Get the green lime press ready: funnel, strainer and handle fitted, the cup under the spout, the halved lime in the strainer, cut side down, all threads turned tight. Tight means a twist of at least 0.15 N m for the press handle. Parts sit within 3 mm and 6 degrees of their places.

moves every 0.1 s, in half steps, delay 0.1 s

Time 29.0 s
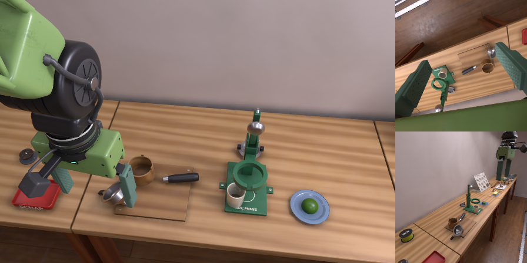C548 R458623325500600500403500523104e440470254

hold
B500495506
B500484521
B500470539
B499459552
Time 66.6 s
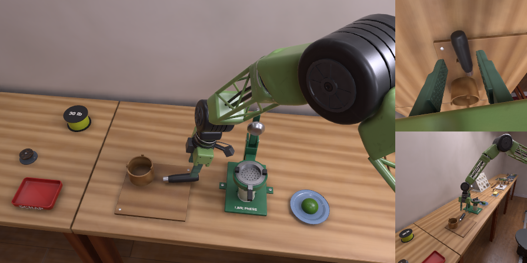C548 R493722406474597498508500400046e554574346

R486542497
R486546497
R486542497
R489534500
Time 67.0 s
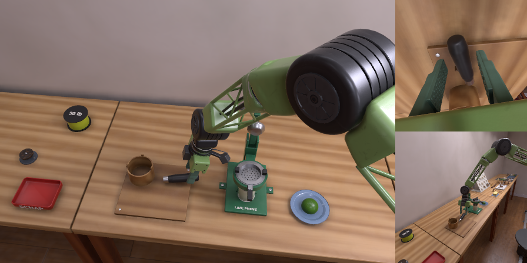C548 R490731405474597498508500400046e551580347

R493524499
R496518499
R497510500
hold
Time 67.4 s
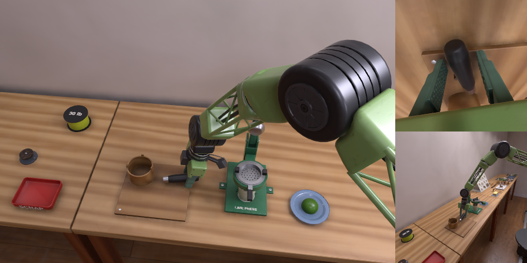C548 R488736405474597498508500400046e549585348

hold
R501500501500500500460
R501500501500500500460
R500500500500500500460
R500500500500500500465
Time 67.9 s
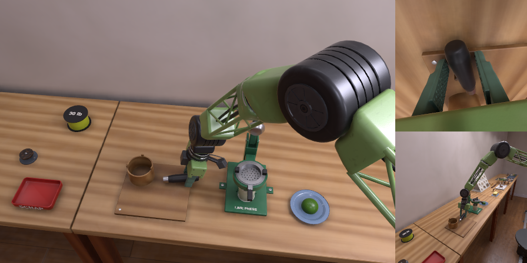C548 R488736405474597498508500400035e549585348

hold
R500500500
hold
hold
R501480499
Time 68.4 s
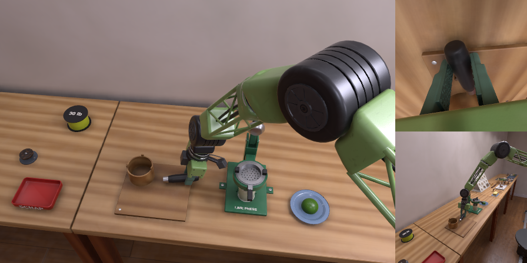C548 R488736405474597498508500400028e549585348

R503458500
R510444501503498497500
R517444503507494493500
R524440507514488486500
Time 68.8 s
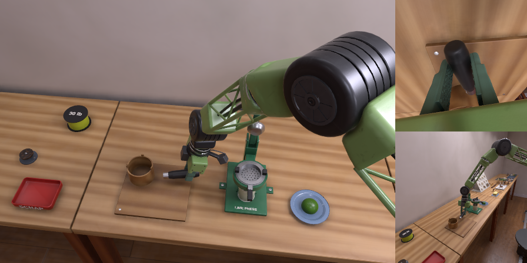C548 R490727405476597499509501400028e551577345

R528438508519484480500
R530440509522482477500
R533442509524480476500
R533440509524480476500
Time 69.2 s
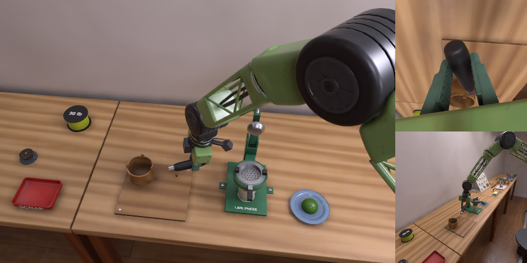C548 R495716407487599509520512403028e552567340

R530438509525482477500
R531440511525482477500
R531436511524480476500
R530438509524480476500
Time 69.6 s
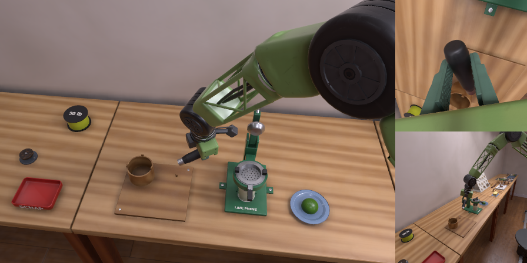C548 R503701409503596528539525411028e552554331

R530436509524480476500
R530438509524482476500
R528436511522482477500
R530436509522480477500
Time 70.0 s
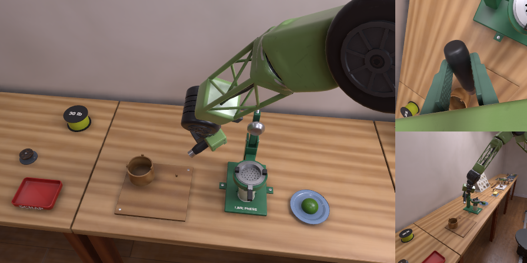C548 R509689411512589543554530422028e553547326

R530434509524480476500
R528436508524480476500
R527436509522480477500
R530434509522480477500
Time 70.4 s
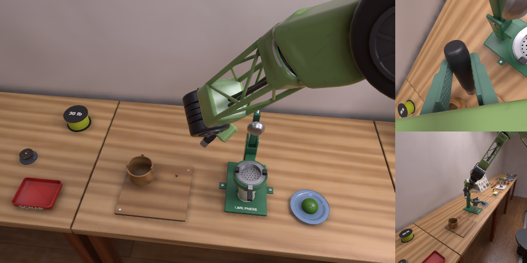C548 R516673413520576562573531439028e556536318

R530434509522482477500
R528436508521482476500
R527436509521480476500
R528436508522480477500
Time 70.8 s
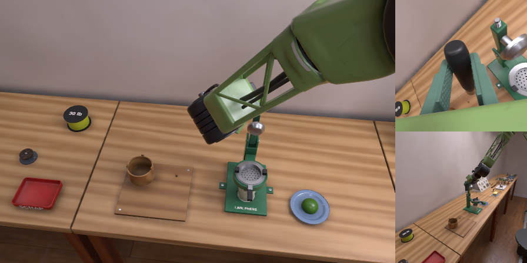C548 R522660415522563574584526453028e558531315

R530436507522480477500
R530436507522480477500
R533438507522480477500
R538444506521482476500
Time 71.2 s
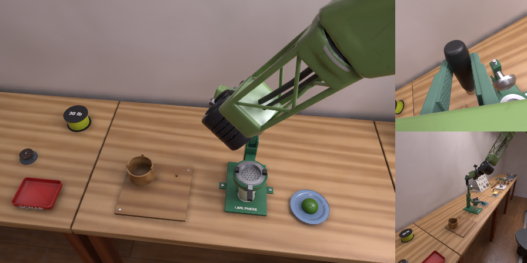C548 R529645417518544588595516473028e565523310

R543454505521482476500
R538470504519482480500
R531488502515486484500
R520510503508494491500
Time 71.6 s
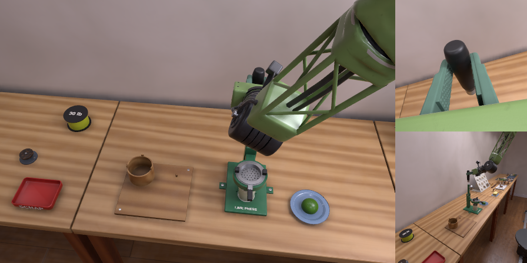C548 R536636418512530595599504486028e569520311

R507522501503498497500
R500518500
hold
hold
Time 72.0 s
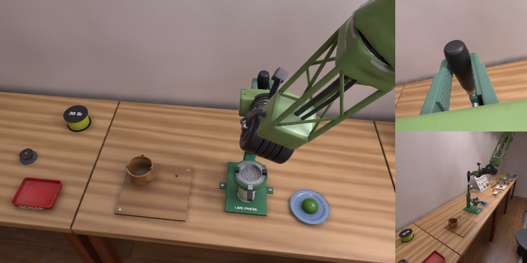C548 R539639418510526596599500490028e569522314

R501508501497502500500
R501518501496502501500
R501522501
R500520500
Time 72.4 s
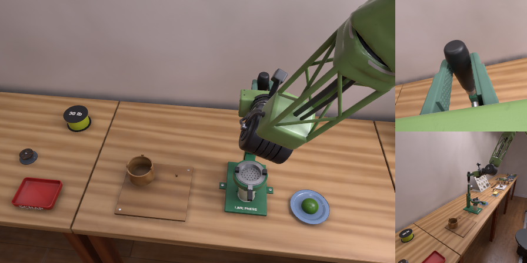C548 R539642418511528595599501489028e568524315

R500512500
hold
hold
R500504500500500500514
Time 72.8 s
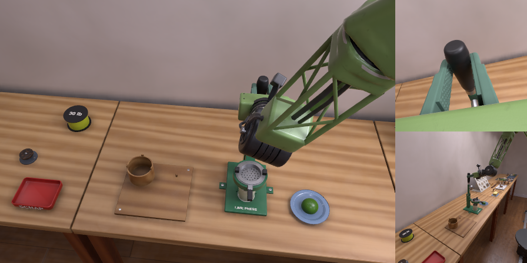C548 R539644418511528595599501489028e568525315

hold
hold
hold
hold
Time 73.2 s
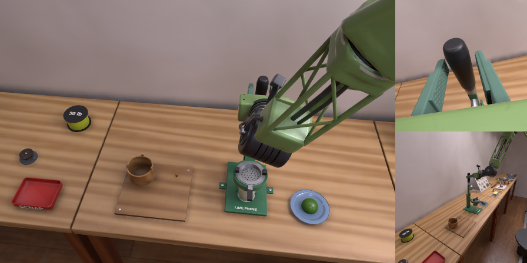C548 R539644418511528595599501489042e567525316

hold
R500502500493500502500
R500502500484500502500
R503504500476500502500
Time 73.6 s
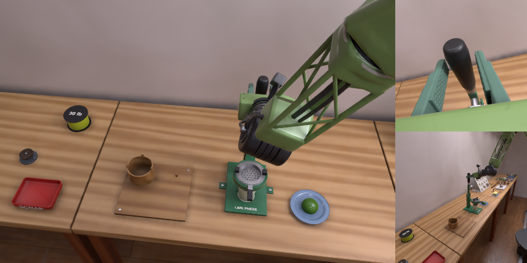C548 R539644418511531594599501489042e568524315

R501508499469500503500
R500506500465500505500
R500504497463500503500
R500506497463500503500
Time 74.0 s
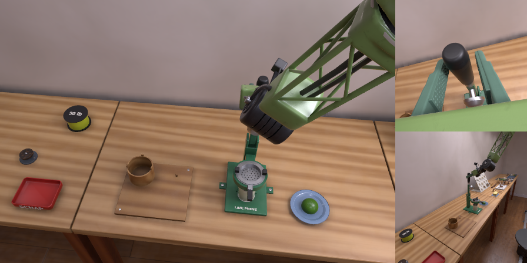C548 R539646418510555583599500488042e575517312

R497506497463498503500
R500504497468498505500
R500504497472500503500
R499504496475500503500
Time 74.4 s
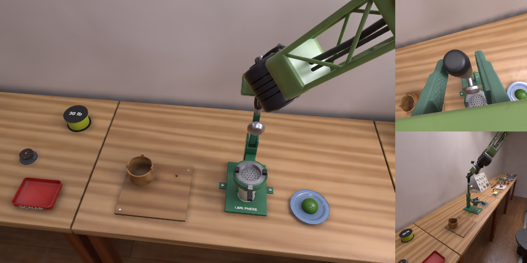C548 R539647418508572569599500489042e579515312

R499502496475500503500
R501502496476500502500
R500502497477500503500
R499502496476500502500
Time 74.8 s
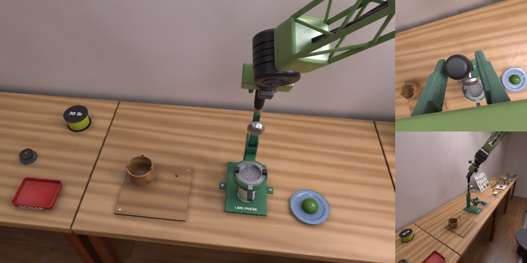C548 R539647417506584553599500489042e583514314

R500502494475500503500
R499502496473500505500
R500502494469500503500
R500502492466500503500
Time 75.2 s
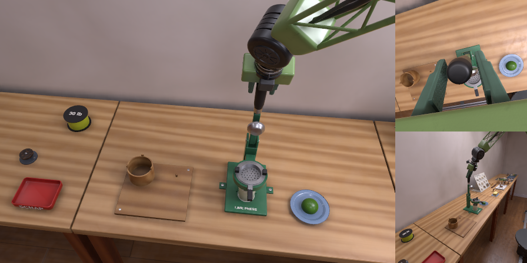C548 R539647416504594535599500488042e585516317

R498502493463500503500
R498498493465500505500
R498498493468498505500
R498498493473498505500
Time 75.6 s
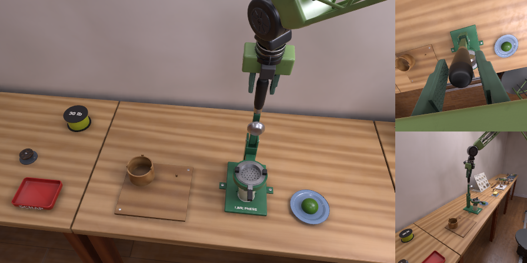C548 R538647414501599510599500489042e587521324

R499500496480500503500
R500498497487500502500
R499498499494500500500
hold
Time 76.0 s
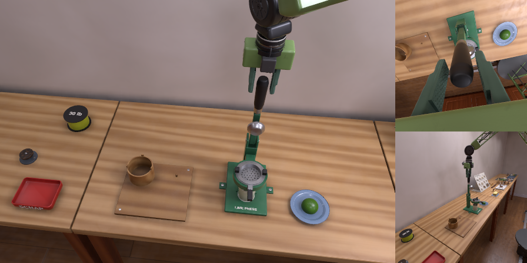C548 R538647414500600500599500489042e587523327

hold
hold
R500502500500500500480
R501502499500504500500
R501500499500512500500
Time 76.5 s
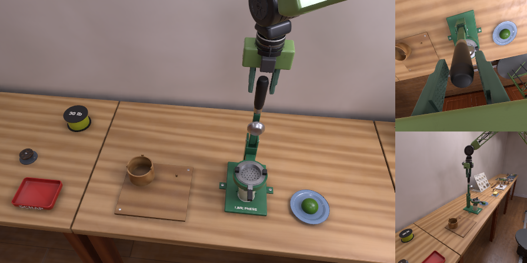C548 R538647414500600500599500489034e587524328

R500498500500534500500
R500498500500558500500
R500498500500572500500
R500498500500578500490
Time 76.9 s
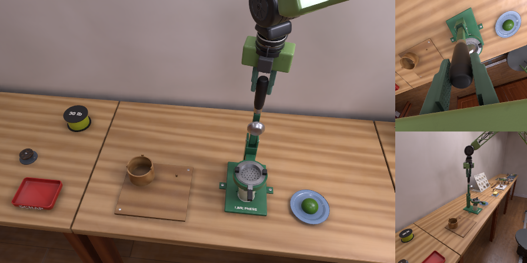C548 R538647413500600500591500458028e587524327

R500498500500578500500
R500498500500580500500
R500498500500580500500
R499498499500580500500
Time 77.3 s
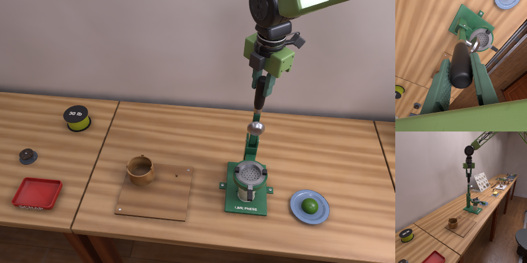C548 R538647413500600500558500418028e587523327

R499498499499580499500
R500498500499580499500
R500498500500580500500
R500498500500580500500
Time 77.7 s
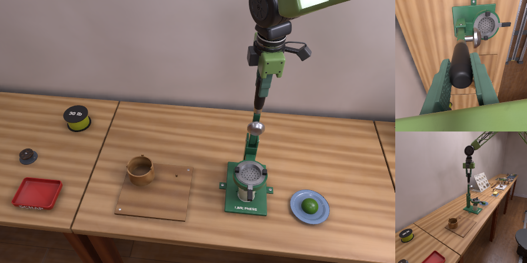C548 R538647413500600500501500400028e587523327

R499498499500580500500
R499498499499578501500
R500498500499578501500
R500498500500580500500
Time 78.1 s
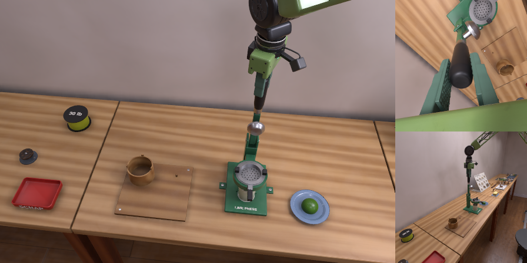C548 R538647413500600500438500421028e587523327

R499498501499580501500
R497498500499580501500
R497498500500580500500
R500498500499580501500
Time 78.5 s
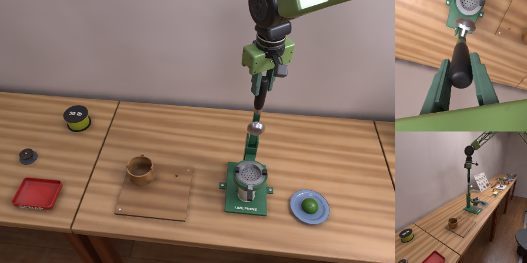C548 R538647413500600500407500463028e587524327

R500498500499580501500
R499498501500580500500
R499498501500580500500
R499498501499580501500
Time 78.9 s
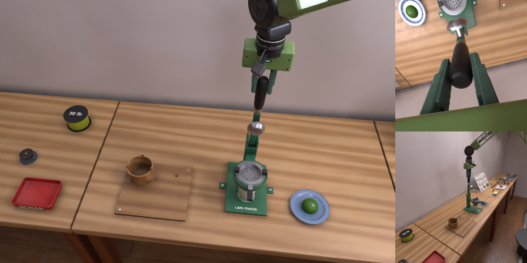C548 R538647413500600500403500523028e587524327

R500496500500580500500
R499496501500580500500
R500496500500580500500
R500496500500580500500
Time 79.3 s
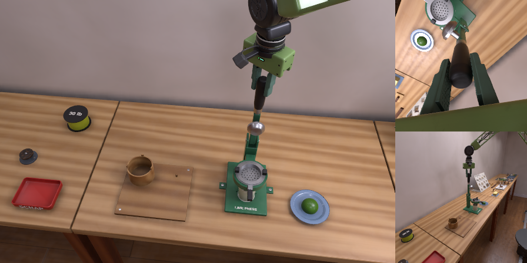C548 R538647413500600500439500579028e587524328

R500496500500580500500
R500496500500580500500
R500496500500580500500
R500496500500578500500
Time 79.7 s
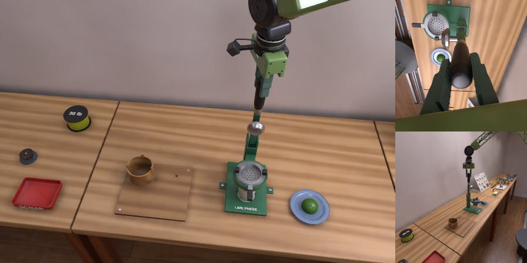C548 R538647413500600500495500600028e587524328

R500496500500578500500
R500496500500580500500
R500496500500576500500
R500496500500566500510
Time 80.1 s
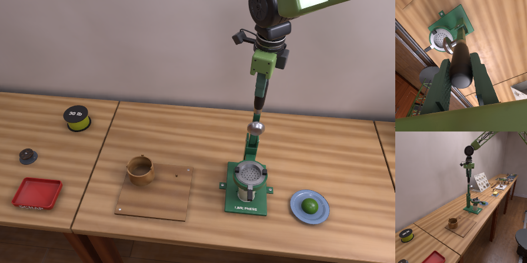C548 R538647413500600500545500589028e587524328

R500496500500546500509
R500498500500524500500
R500502500500510500500
hold
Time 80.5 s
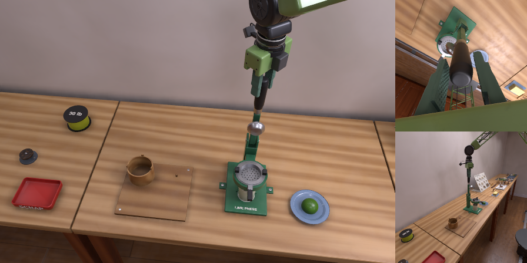C548 R538647414500600500574500567037e587523327

hold
hold
hold
R500500500500470500500
R500500500500440500500
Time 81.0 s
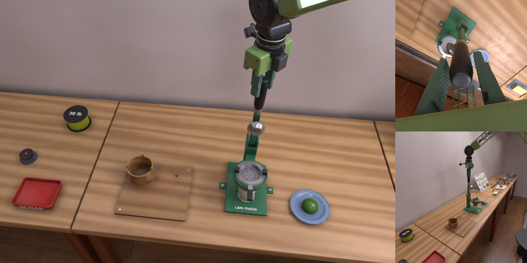C548 R538647414500600500575500566037e587523327

R500500500500426500500
R500500500500422500500
R500500500500420500500
R500500500500418500500
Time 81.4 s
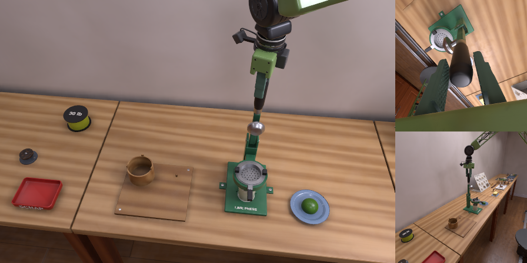C548 R538647414500600500525500597037e587524327

R500500500500418500500
R500500500500420500500
R500500500500420500500
R500500500500420500500
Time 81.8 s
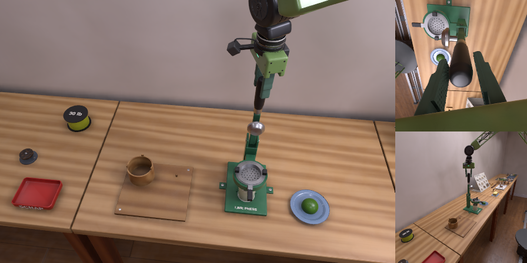C548 R538647414500600500465500594037e587524327

R500500500500420500500
R500500500500420500500
R500500500500420500500
R500500500500420500500
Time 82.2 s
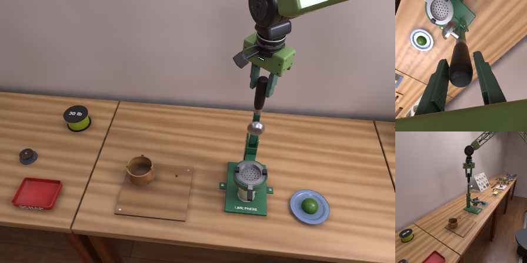C548 R538647414500600500422500563037e587524327

R500500500500418500500
R500500500500418500500
R500500500500420500500
R500500500500420500500
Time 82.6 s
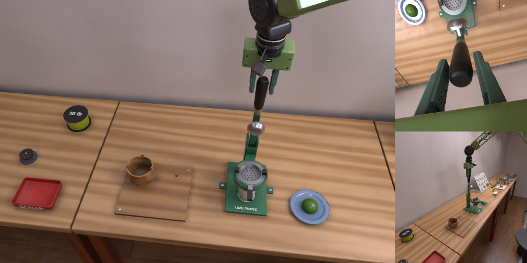C548 R538647414500600500400500498037e587524327

R500500500500420500500
R500500500500420500500
R500500500500420500500
R500500500500420500500
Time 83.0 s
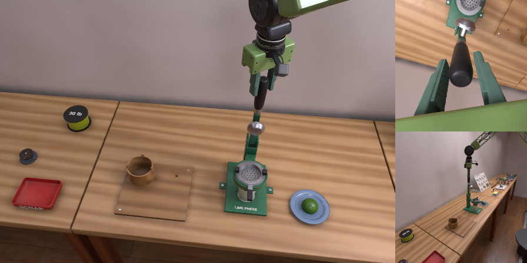C548 R538647414500600500415500448037e587524327

R500500500500420500500
R500500500500418500500
R500500500500418500500
R500500500500420500500
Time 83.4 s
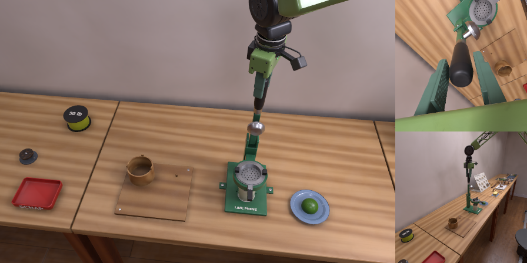C548 R538647414500600500468500405037e587524327

R500500500500420500500
R500500500500420500500
R500500500500420500500
R500500500500420500500
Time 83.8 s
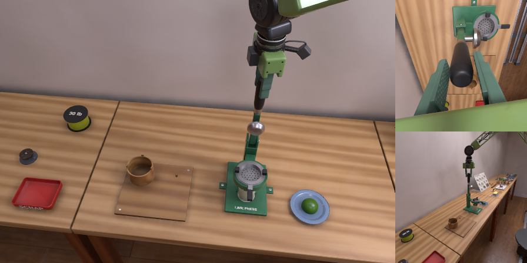C548 R538647414500600500520500402037e587524327

R499500499500420500500
R499500499500418500500
R500500500500418500500
R501500501500420500500
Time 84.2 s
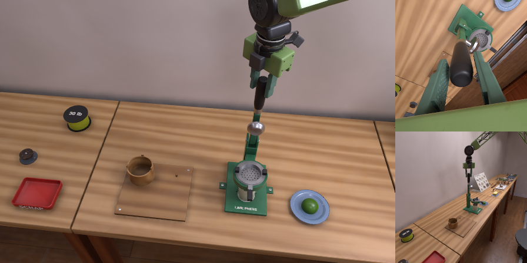C548 R538647413500600500578500437037e587524327

R500500500500420500500
R500500500500420500500
R500500500500420500500
R500500500500428500500
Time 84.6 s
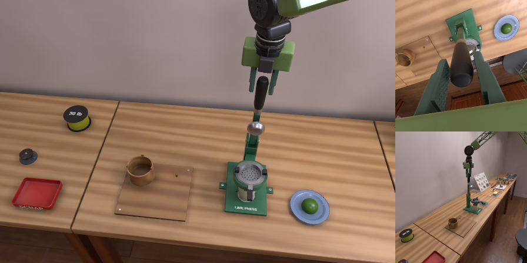C548 R538647413500600500600500493037e587524328

R500500500500440500485
R500500500500466500500
R500500500500494500500
R500500500500528500500
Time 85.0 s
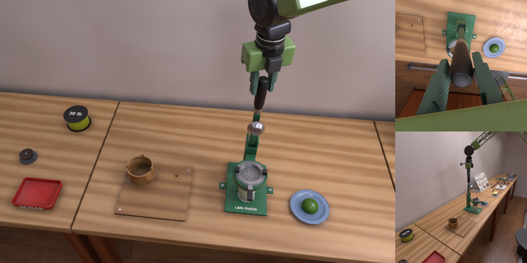C548 R538647413500600500596500528030e587524328

R500498500500556500500
R500498500500572500500
R500498500500578500490
R500498500500580500500
